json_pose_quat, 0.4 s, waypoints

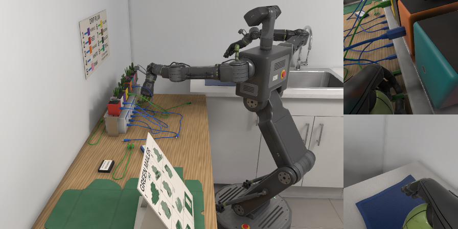R 430 -300 198, 11 41 -90, 96 -27 0, 96, tips 15 -12 123, 21 106 124, 4 106 125, -13 107 122, -28 104 102. L 610 381 19, 35 22 -91, 71 -70 10, 0, tips 14 -36 106, 19 -57 108, 7 -44 64, -10 -43 57, -22 -41 51. Base. Camera -795 1562 764, 63 -66 -41, -72 -69 -1
{"right": {"position": [0.430, -0.300, 0.198], "rotation": [0.132, -0.777, -0.590, -0.174], "gripper": 0.096, "thumb": [0.015, -0.012, 0.123], "index": [0.021, 0.106, 0.124], "middle": [0.004, 0.106, 0.125], "ring": [-0.013, 0.107, 0.122], "little": [-0.028, 0.104, 0.102]}, "left": {"position": [0.610, 0.381, 0.019], "rotation": [0.033, -0.896, -0.389, -0.211], "gripper": 0.000, "thumb": [0.014, -0.036, 0.106], "index": [0.019, -0.057, 0.108], "middle": [0.007, -0.044, 0.064], "ring": [-0.010, -0.043, 0.057], "little": [-0.022, -0.041, 0.051]}, "base": [0.000, 0.000, 0.000]}

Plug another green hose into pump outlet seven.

{"right": {"position": [0.430, -0.299, 0.199], "rotation": [0.130, -0.776, -0.592, -0.173]}, "left": {"position": [0.617, 0.388, 0.021], "rotation": [0.033, -0.895, -0.391, -0.212], "thumb": [0.020, -0.058, 0.091], "index": [0.024, -0.034, 0.091], "middle": [0.007, -0.046, 0.063], "ring": [-0.010, -0.042, 0.056], "little": [-0.021, -0.041, 0.052]}}
